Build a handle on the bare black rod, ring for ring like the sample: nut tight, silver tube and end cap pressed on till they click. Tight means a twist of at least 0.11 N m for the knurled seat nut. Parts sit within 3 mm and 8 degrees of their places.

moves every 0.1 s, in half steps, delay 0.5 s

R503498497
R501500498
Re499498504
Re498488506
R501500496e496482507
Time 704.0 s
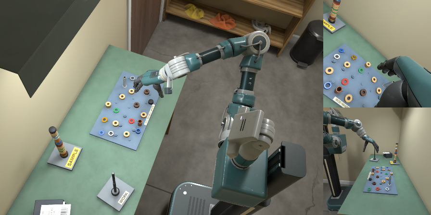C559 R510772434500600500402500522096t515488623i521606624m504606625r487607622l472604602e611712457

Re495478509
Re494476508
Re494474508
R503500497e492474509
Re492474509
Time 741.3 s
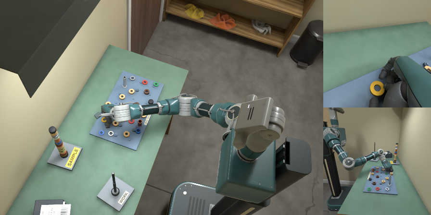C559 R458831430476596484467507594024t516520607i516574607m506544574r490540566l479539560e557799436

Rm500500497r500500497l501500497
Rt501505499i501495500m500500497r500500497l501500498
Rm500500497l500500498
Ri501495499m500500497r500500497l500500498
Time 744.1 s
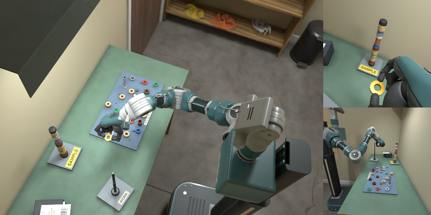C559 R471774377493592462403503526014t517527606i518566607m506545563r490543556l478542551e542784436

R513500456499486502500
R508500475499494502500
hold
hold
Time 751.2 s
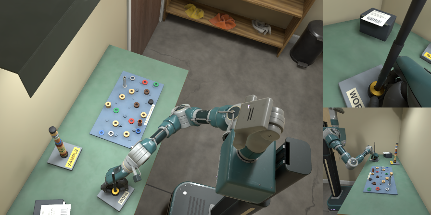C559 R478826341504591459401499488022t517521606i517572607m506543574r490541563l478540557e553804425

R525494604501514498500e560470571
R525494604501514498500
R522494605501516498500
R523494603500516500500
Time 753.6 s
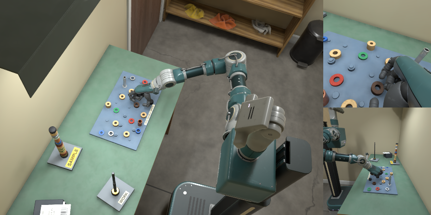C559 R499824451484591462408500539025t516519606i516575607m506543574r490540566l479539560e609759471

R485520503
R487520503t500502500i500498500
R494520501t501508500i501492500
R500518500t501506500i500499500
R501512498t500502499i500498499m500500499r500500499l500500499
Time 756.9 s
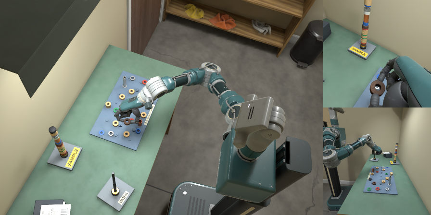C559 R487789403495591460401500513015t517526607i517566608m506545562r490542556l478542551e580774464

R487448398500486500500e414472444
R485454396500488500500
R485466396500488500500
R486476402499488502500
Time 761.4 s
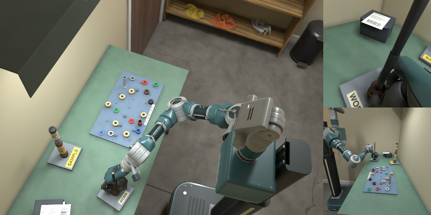C559 R478823340505591459401500488015t517526607i517566608m506545562r490542556l478542551e547796429

R503500497t499496500i499504500
Rt499498500i499504500m500499504r500499502l500499501
Rt500499500m500499506r500499506l501498505
Rm500500506r500499505l500498504
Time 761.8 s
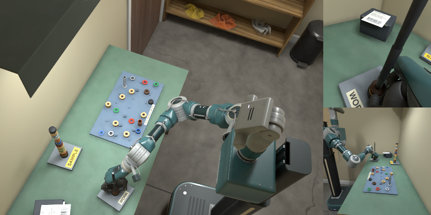C559 R478825340505591459401500488017t517525607i517567608m506545562r490542556l478542551e548796429

Rm500500506l501499506
Rm500499505r500500502
Rm500499504r500500502l501499504
Rm500500503r500500502l500500502
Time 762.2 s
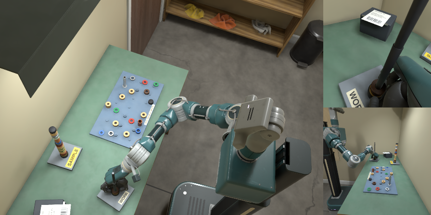C559 R478825340505591459401500488022t516521607i517571608m506545563r490542556l478542551e548797429

Rm500500503r500500502l500500501
R500500500r500500502
R498494512m500500503
R498488527t500498500i500502500r500500501
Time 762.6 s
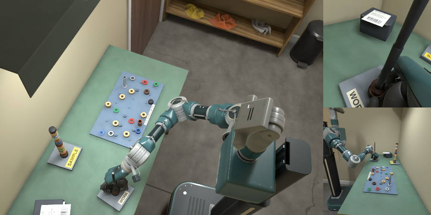C559 R478825340505591459401500488022t517521607i517573608m506544571r490541562l479540557e548797429

R497480550
R499478570500504500500m500500499
R507482589500512500500r500500501
R518486601499520502500
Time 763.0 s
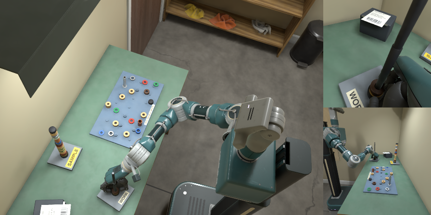C559 R478825340505591459401500488022t517521607i517573608m506543573r490541565l479539559e548796429

R525488607499524502500
R528488610499526502500e573472569
R525488610500526500500
R525488610500526500500
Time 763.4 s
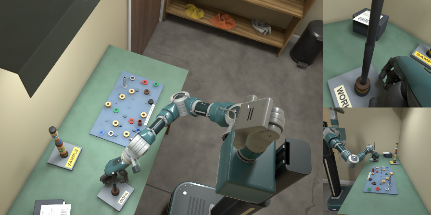C559 R477822350504591459401500489025t517519607i517574608m506543575r490541565l479539559e551793436

R527490608499526502500
R527488608499526502500
R525488610500526503500
R524488609500526503500
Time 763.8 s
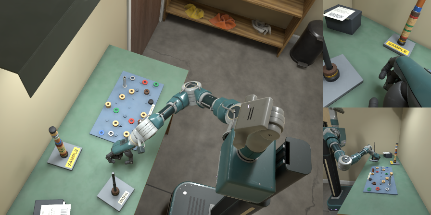C559 R482819372496591458400499506025t517519607i517574608m506543574r490540566l479539559e565789450

R527488608499526502500e571432536
R527488608499526502500e567424532
R525488610499526502500
R525490610500526500500
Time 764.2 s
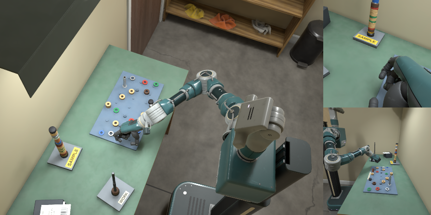C559 R487816396488590459403498524025t517519607i517574608m506543574r490540566l479539559e582781461

R525488610500526500500
R527488608499526502500
R527488608500526503500
R527488608500526503500
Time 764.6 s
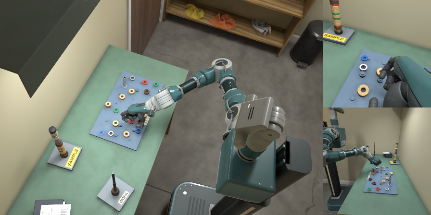C559 R492814419479590462409496542025t517519607i517574608m506543574r490540566l479539559e597768469

R527488608499526502500
R527492608499526502500
R525508607499528502500
R523528600499530502500
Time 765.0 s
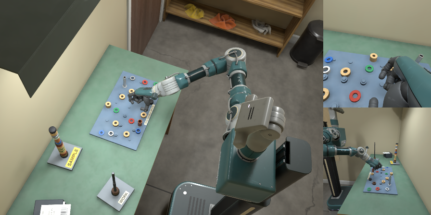C559 R497812442471589466419496559025t517519607i517574608m506543574r490540566l479539559e608753472

R522552583500530500500
R518564562502528501500
R512560539502520501500
R507544519502514501500
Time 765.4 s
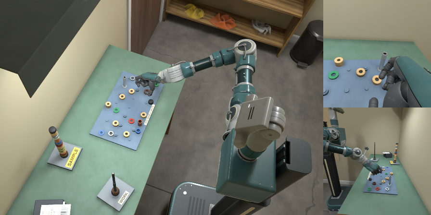C559 R503809466464588471431496573025t517519607i517574608m506543574r490540566l479539559e615740471

R503522505
hold
R501500498500500500500
hold
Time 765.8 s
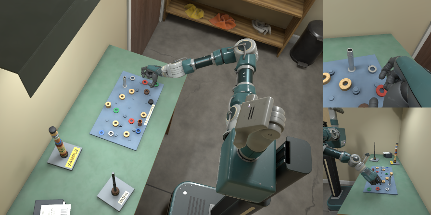C559 R507819484457588478448496585025t517519607i517574608m506543574r490540566l479539559e614741471

hold
R501498496
R500498497
R498500499500498500500
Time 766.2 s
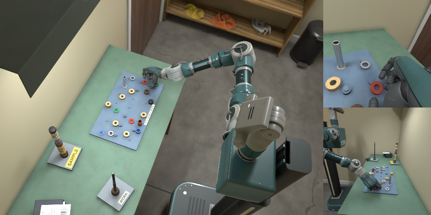C559 R507825488456588481454495588025t517519607i517574608m506543574r490540566l479539559e613745472

R500502500501496498500
R500502500500496497500
R500502500500498497500
R500500500501498498500
R500502500501496498500
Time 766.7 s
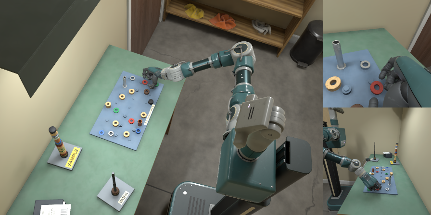C559 R507825488456588481453496588025t517519607i517574608m506543574r490540566l479539559e613745472

hold
R498502499500498497500
R498502499500496497500
hold
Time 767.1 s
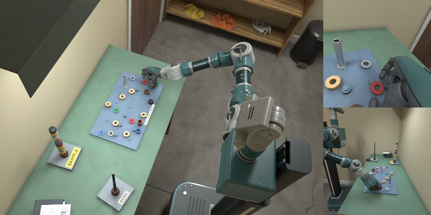C559 R507826488458588480451497587025t517519607i517574608m506543574r490540566l479539559e613746472

R500500500501496498500
R500502500
R498502499501498498500
R500502497500496497500
